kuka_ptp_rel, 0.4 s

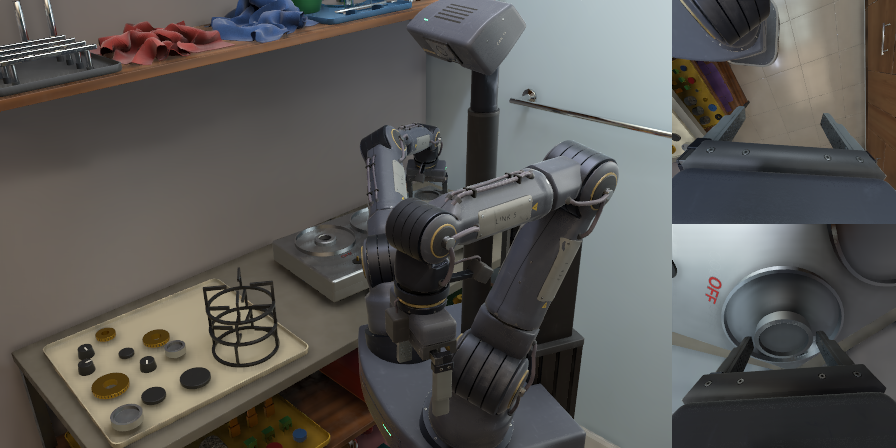R joints 113 48 -28 43 39 57 -14, -286 -786 912, -18 -30 -94, 86 -51 0, 91. L joints 38 -31 21 108 -8 94 -20, 217 306 1169, 0 0 -100, 0 100 0, 110. Torso joints 510. Base. Camera 531 1015 1781, -25 -86 -44, -95 30 -5

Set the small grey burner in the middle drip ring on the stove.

R: PTP_REL {A1 0.21, A2 -1.24, A3 -0.36, A4 -1.16, A5 -0.56, A6 2.30, A7 0.82}
R: GRIP(55.8)
